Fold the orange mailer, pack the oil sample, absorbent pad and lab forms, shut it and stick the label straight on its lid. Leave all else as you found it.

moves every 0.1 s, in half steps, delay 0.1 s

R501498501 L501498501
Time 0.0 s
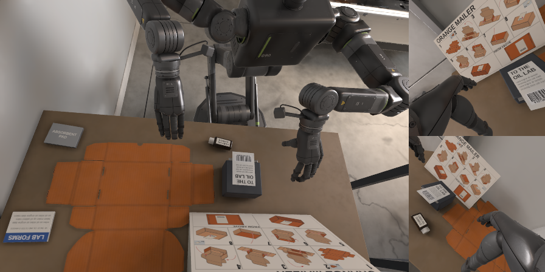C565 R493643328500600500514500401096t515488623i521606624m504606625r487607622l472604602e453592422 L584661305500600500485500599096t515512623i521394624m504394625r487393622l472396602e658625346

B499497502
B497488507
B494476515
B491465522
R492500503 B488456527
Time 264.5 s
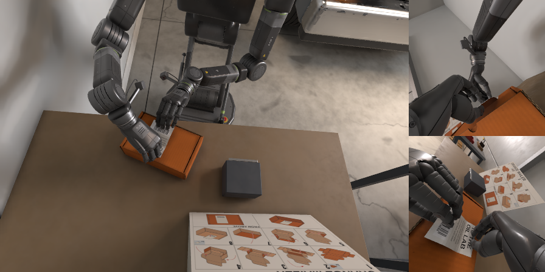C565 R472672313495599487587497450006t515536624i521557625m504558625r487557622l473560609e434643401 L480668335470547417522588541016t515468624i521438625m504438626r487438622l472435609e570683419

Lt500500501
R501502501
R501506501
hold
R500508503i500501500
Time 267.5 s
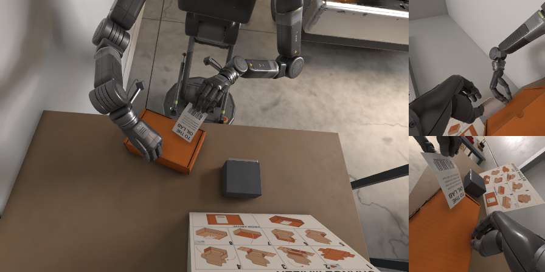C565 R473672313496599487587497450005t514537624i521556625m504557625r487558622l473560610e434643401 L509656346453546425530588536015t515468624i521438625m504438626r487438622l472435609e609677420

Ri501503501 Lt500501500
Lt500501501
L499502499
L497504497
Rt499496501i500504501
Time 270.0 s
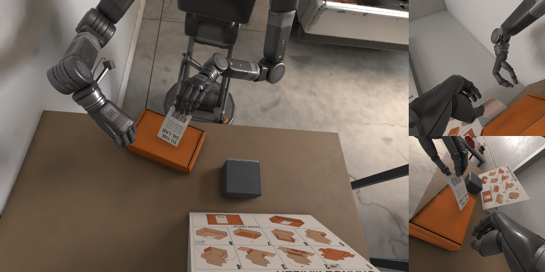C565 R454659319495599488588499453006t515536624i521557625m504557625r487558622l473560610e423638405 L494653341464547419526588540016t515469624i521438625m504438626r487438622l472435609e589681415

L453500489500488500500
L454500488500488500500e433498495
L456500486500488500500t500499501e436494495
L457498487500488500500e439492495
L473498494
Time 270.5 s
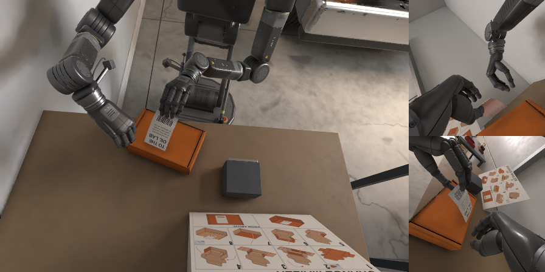C565 R454659319495599488588499452006t515536624i521557625m504557625r487558622l473560610e423637405 L481653337474547416521588542017t515469624i521438625m504438626r487438622l472435609e569681415

hold
L503498500
Lt501500500
hold
hold
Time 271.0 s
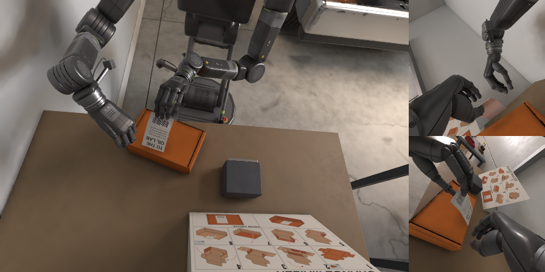C565 R454659319495599488588499453006t515536624i521557625m504557625r487558622l473560610e423638405 L480653336474547416521588543016t515469625i521438625m504438626r487438622l472435609e567680414

hold
L504496504
hold
L504496504
hold
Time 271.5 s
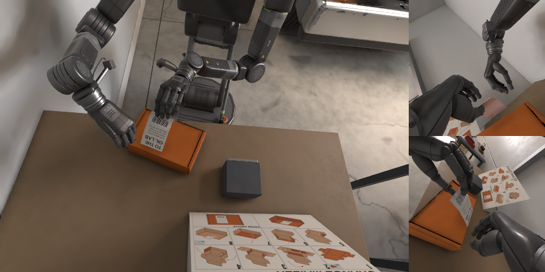C565 R454659319495599488588499453006t515536624i521557625m504557625r487558622l473560610e423638405 L480653337474547416521588543016t515469625i521438625m504438626r487438622l472435609e567681415

Lt499500500
hold
hold
hold
hold
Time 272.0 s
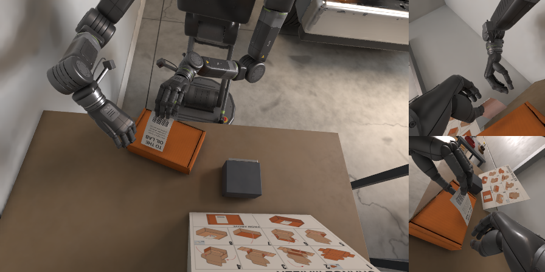C565 R454659319495599488588499452006t515536624i521557625m504557625r487558622l473560610e423638405 L480653337474547416521588543016t515469625i521438625m504438626r487438622l472435609e567681415

hold
L503512503500498500500t500500499
L502526504
L500534508500498500500
L503528511
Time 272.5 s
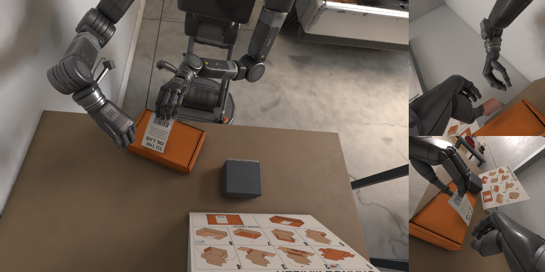C565 R454659319495599488588499452006t515536624i521557625m504557625r487558622l473560610e423638405 L480657337475547415520588543016t515469624i521438625m504438626r487438622l472435609e568681417

L505528513
R507498501 L508528512t500500501
R527502498 L508530512
R552508494 L506528511
R582516491499498499500 L505526510t501500500
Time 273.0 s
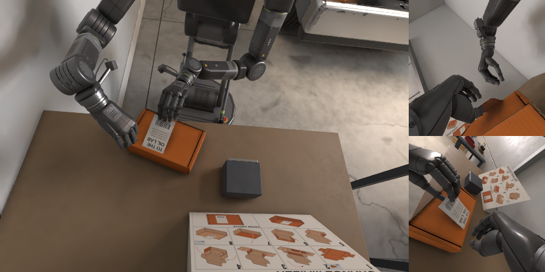C565 R458660319495599488588499453006t515536624i521557625m504557625r487558622l473560610e425638404 L481665340476547415520588543016t515469625i521438625m504438626r487438622l472435609e570683420

R593524491 L505524507
R579534497
R554538504 L503504503
R527540506
R510534504
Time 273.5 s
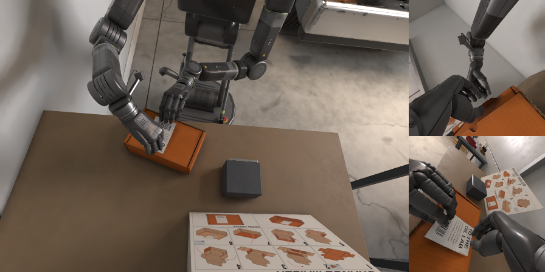C565 R474668318495599487588498453006t515536624i521557625m504557625r487558622l473560610e432644403 L482668341476547415520588543016t516469624i521438625m504438626r487438622l472435609e571683421

R503522503
hold
Lt499500500
hold
hold
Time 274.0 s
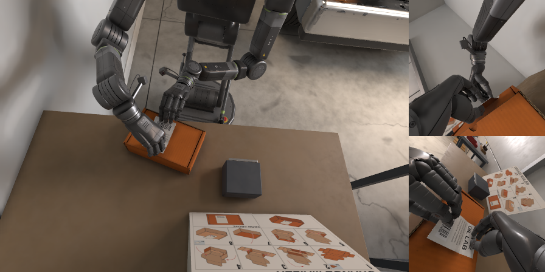C565 R474672318496599487588498453006t515536624i521557625m504557625r487558622l473560610e432645403 L482668341476547415520588543016t515469624i521438625m504438626r487438622l472435609e571683421

R501500501
R501504501
R501508501 Lt500499500
R501510501
hold
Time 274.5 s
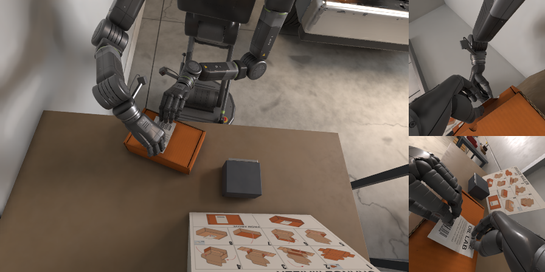C565 R474672318496599487588497453006t515537624i521557625m504557625r487558622l473560610e432645403 L482668341476547415520588543016t515468624i521438625m504438626r487438622l472435609e571683421

hold
R501512501i499500500 Lt500501500
hold
hold
L500498497504500498500
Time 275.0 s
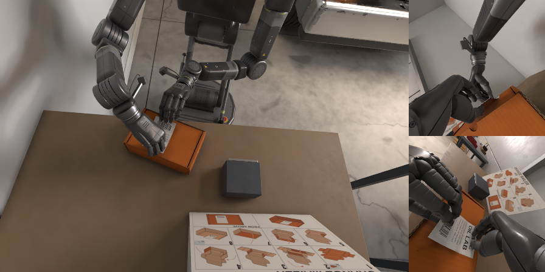C565 R474672318496599487588497453006t514537624i521557625m504557625r487558622l473560610e432645403 L482668341476547415520588543016t515469624i521438625m504438626r487438622l472435609e571683421

Ri500500501 L500496494515500495500
L500494494525498491500
L500494494529500489500e484492479
R500512500t501500500 L500496494532500489500e489486459
Ri501502500 L498496493534500487500e492478444
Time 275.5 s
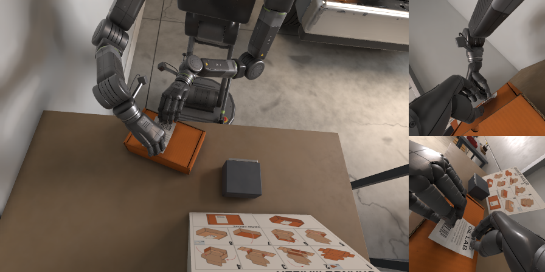C565 R475672318496599486588497453006t514536624i520556626m504557625r487558622l473560610e432645403 L482668340479562424525578557017t515469624i521438625m504438626r487438622l472435609e568683420

L497496494534500487500e489474441
Ri501503500 L497496494532500486500e489470441
L500498494532500486500e488468442
Rt501500501i500502501 L500496494534500487500e487464441
L500498494534500487500e485460443
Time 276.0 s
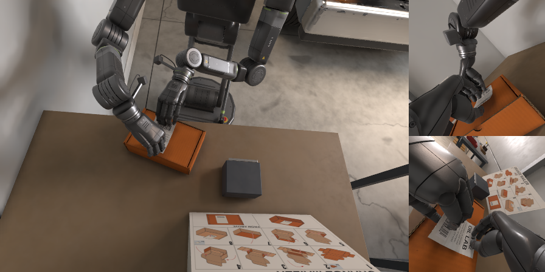C565 R474672318496599487588497453006t515537624i521557625m504557625r487558622l473560610e432645403 L481669340488584447533554577017t515469624i521438625m504438626r487438622l472435609e565675404

L500498494532500489500e485458445
L498498493534500487500e484456447
L500498494534500487500e484454450
L500498494531500488500e485454451
Rt501499500 L500498494529500489500e490454455
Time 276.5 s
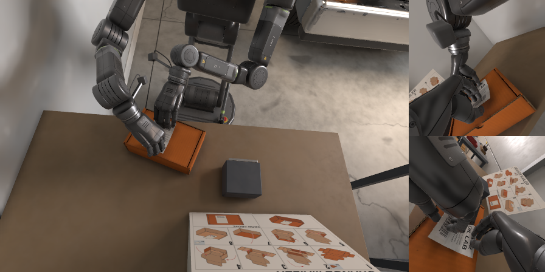C565 R474672318496599487588498453005t515537625i521557626m504557625r487558622l473560610e432645403 L481669339498596471537527589017t515469624i521438625m504438626r487438622l472435609e561664391

L500498497521500492500
Ri500502500 L501498499511500497500e497480483
Rt500499500
hold
Rt500498500
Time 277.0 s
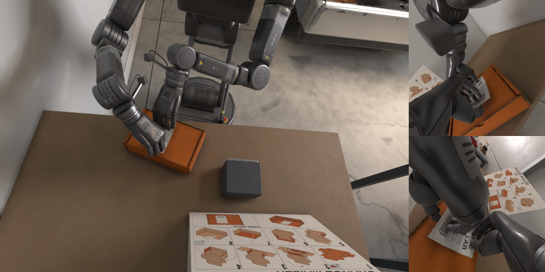C565 R474672318496599487588498453006t515537624i521558625m504557625r487558622l473560610e432645403 L481669339501598481538517591017t515469624i521438625m504438626r487438622l472435609e560659386

hold
Ri500502501
R501510501 L501498499
hold
R501512501 L501498499
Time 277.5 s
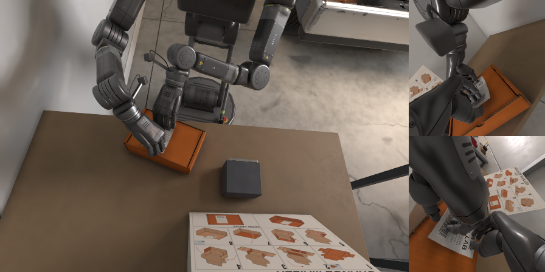C565 R474672318496599487588497453006t515536624i521557625m504557625r487558622l473560610e432645403 L481669339501598481538517591017t515469624i521438625m504438626r487438622l472435609e560659386

hold
hold
hold
Le505494494
L503500503
Rt500500501 Le511488485
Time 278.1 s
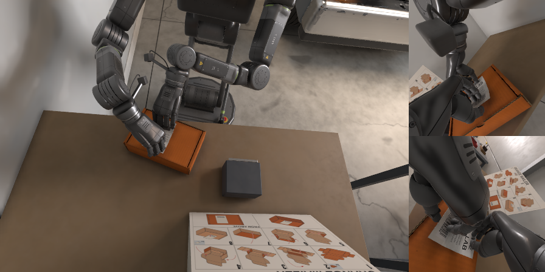C565 R474672318496599487588497453006t515536624i521557625m504557625r487558622l473560610e432645403 L481669339501598481538517591017t515469624i521438625m504438626r487438622l472435609e561658386

Ri500503501 L503500503
L503498503
L503498503
R501512501 L503498503
L504498501
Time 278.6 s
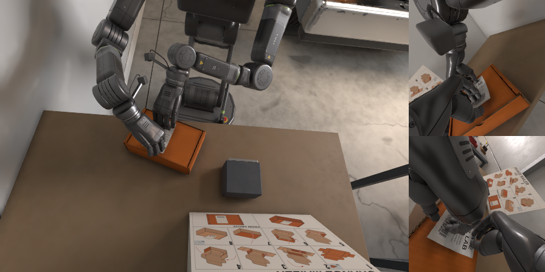C565 R474672318496599487588498453006t515537625i521557626m504557625r487558622l473560610e432645403 L481669340501598481538517591017t515469624i521438625m504438626r487438622l472435609e562657384

hold
Ri501503501 L503500503
hold
L503498503
Rt500498500 L503498503
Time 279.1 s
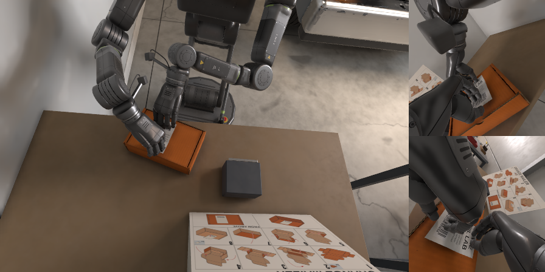C565 R474672318496599487588498453006t515537625i521558626m504557625r487558622l473560610e432645403 L481670340501598481538517591017t515469624i521438625m504438626r487438622l472435609e562658385

L503498503
Rt499498500
Ri500503501
hold
hold
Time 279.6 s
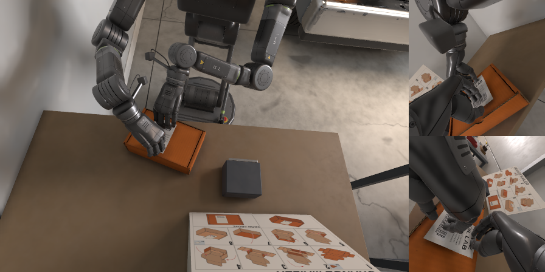C565 R474672318496599487588497453006t515536624i521557625m504557625r487558622l473560610e432645403 L481670341501598481538517591017t515469624i521438625m504438626r487438622l472435609e562658385

Rt499499500 L520480499503504500500
L539464493506510500500
L563470476511518500500
L575492460518524498500
L580504449521528498500
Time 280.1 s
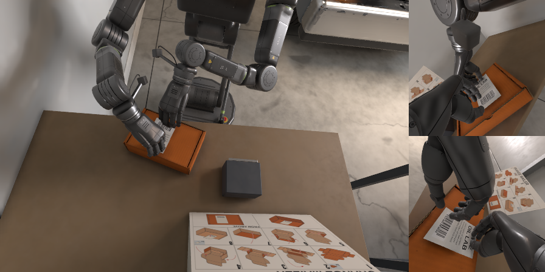C565 R474672318496599487588497453006t515536624i521557626m504557625r487558622l473560610e432645403 L488665339500599485544514589017t515469624i521438625m504438626r487438622l472435609e568657382

L577506449518528498500e572480482
L564508458514522499500
Ri500504500 L547512470511516500500
Rt499500500 L525524485
L511530494503504500500
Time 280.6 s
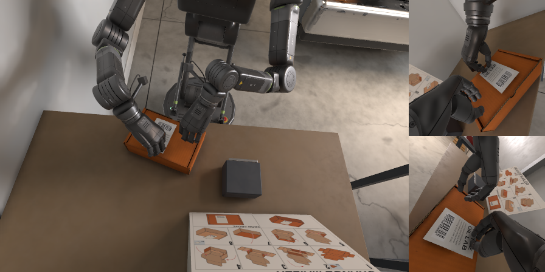C565 R475672318496599487588497453007t515536624i521557625m504557625r487558622l473560610e432645403 L505668328500600500562500579017t515469624i521438625m504438626r487438622l472435609e584654380

Ri500503501 L503524500
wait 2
Ri500502501
hold
Rt499500501
Ri500502501
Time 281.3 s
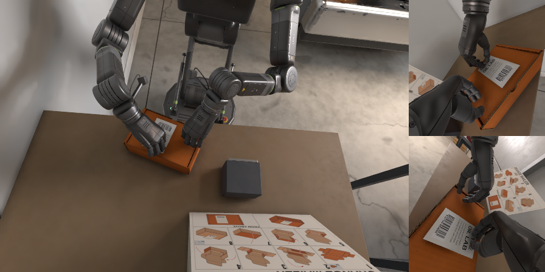C565 R475672318496599487588497453007t515536625i521558625m504557625r487558622l473560610e432645403 L506672328500600500562500578017t515469624i521438625m504438626r487438622l472435609e585655381

L499498501
L497498503
Ri500501501
hold
Rt500500499
Ri501501500
L501502501
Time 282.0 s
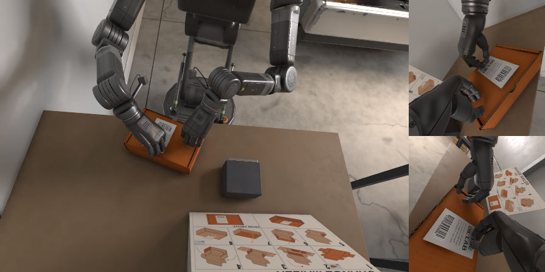C565 R475672318496599487588497453006t515536624i521557626m504557625r487558622l473560610e432645403 L505672328500600500562500578017t515469624i521438625m504438626r487438622l472435609e584655381

L501506501
L501512501
L501514501
Rt500500501 L501516501
Ri500502501 L501518501i500499501
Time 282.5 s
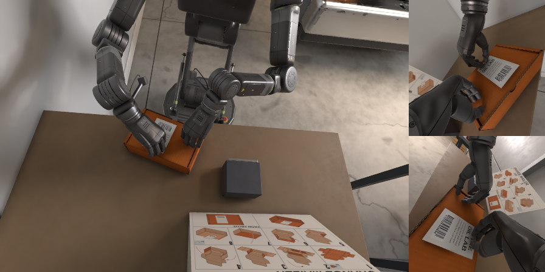C565 R475672318496599486588497453006t515537624i521557625m504557625r487558622l473560610e432646403 L505673328499600499563501578016t515469624i521438625m504439625r487438622l472435609e585656381

Lt500499500
R500514503
Lm500498501
Rt501498500
R499514501i500502500 Lt501498500i501498501
Li501497501m499497501
R500506500503500503500
R503500503503502503500t502498500
R506502514 Li500497501
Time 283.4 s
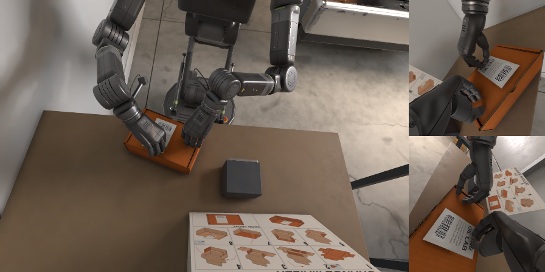C565 R475672318495599487588498453006t515537624i521558625m504557625r487558622l473560610e433645403 L505672328499600499562501578016t515469625i521439625m504438625r487438622l472435609e585656381

R512504528 Lm500497501
R513506536t500501500 L502516504i500496501
R513506539t499501500 Lt501497499
R513506539
R516506539 Li500496501m501498501
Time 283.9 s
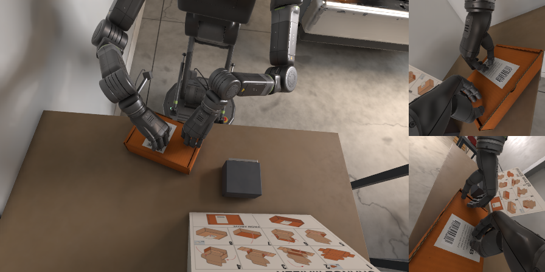C565 R477672325495599487588498452007t515536624i521558625m504557625r487558622l473560610e430649408 L505673328499600499562501578015t515468624i521439625m504438625r487438622l472435609e585656381

R516506539 Lt499500500
R514506541i501501501 Lt499502500
R514506541 Li501495502
R514506541 Li501494502
R514506541
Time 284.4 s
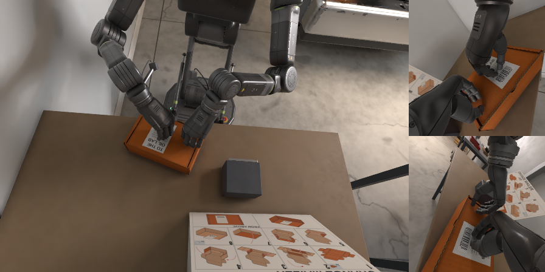C565 R481672334495599487588498452006t515536624i521557626m504557625r487558622l473560610e427653413 L505673328499600499562502578015t515468624i521439625m504438625r487438622l472435609e585656381

R514506538
R509506525
Li500493502m499498502
hold
hold
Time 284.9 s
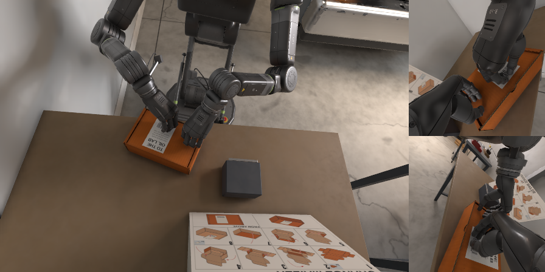C565 R483672340495599487588498452006t515536624i521557626m504557625r487558622l473560610e426654415 L505672328499600499562502578016t515469624i521439625m504437625r487438622l472435609e585656381

Rt500494500i500508500m500506500r500506500l500506500
Rt500489500i500516499m500512500r501509500l500508500 L501516501i501492501
R497506500t500484500i500520499m500515500r501514500l500513500
Rt500481500i500524498m500514500l500511500
R496506499t501482500i500519498r500510500l500511500 Lm500498501
Rt501484500i500506500
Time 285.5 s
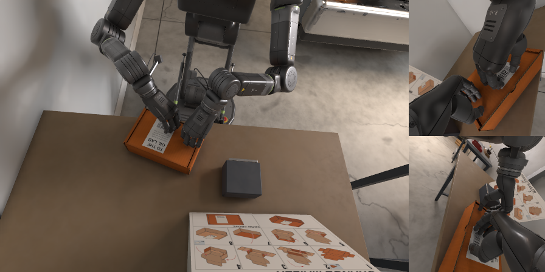C565 R483673340495599487588498453035t514525624i521576624m504572625r488571622l473572610e426655415 L505672328499600499563502578017t515469624i521437625m504438625r487438622l472435609e585656381

R496508499t501488500i500495502
Ri500491502 Lt500500501
Rt500494501 Li500495502
R496508499t500498501i500494500
R496510499t500500501i500493500 L501518501i500496502
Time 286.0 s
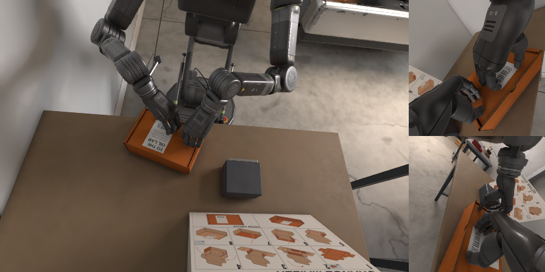C565 R483673340495599487588498453053t515511624i521580625m504577625r488577622l473579610e426655415 L505672328499600499563502578017t515469625i521436626m504437625r487438622l472435609e585656381

Rt500508500i500496500m500499500r500497500l500497500 L501518501
R493510493t500510500i500497500
R490510485 Li500496501
R486510474m500499500
R483510465t499509500
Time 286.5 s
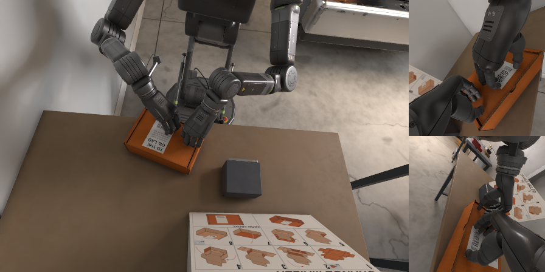C565 R483672339495599488588499452049t518514624i522580626m504576625r488574622l473576610e426654415 L505672328498600499562502578018t515469625i521436626m504436626r487438622l472435609e585656381

R483510460t498508499i499495499m500499500 Li501497500
R481510458t498507499i499494499m500499500 Li501498500
R481510458t497506499 Lm501500500
R479510458t497506500i499494500m500499500 Lm500500501
R479510458499500501500t497504500 Lt500500499i500499500m500501500
